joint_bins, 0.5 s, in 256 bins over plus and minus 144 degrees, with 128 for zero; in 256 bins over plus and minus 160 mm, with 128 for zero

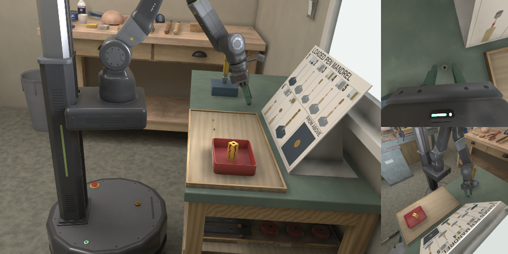R joints 4 39 104 -24 16 37, 571 -117 868, 37 -14 -92, -33 -94 0, 37. Torso joints 429. Camera 109 -1314 1346, 17 88 -44, 98 -16 6

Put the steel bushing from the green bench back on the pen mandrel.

128 129 128 127 127 129 1 128
